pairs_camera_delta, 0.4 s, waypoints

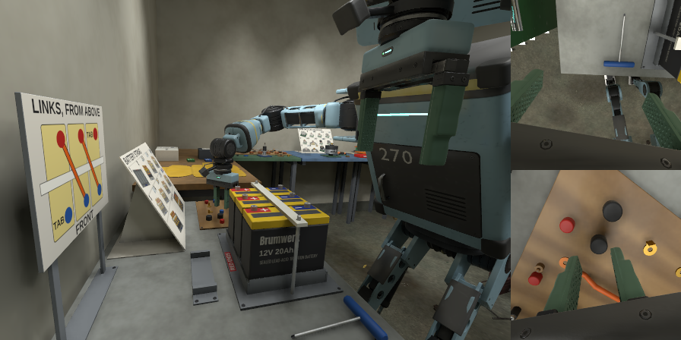R -125 127 887, -5 98 19, -89 -13 45, 33. L 168 -28 292, -4 98 19, -11 -19 98, 110. Base. Camera 352, 5 -98 -19

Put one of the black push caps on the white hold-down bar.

R: position x=-7 y=+41 z=+8 | L: position x=+0 y=+0 z=+0 | base forward=+0 left=+0 turn_left=+0.0
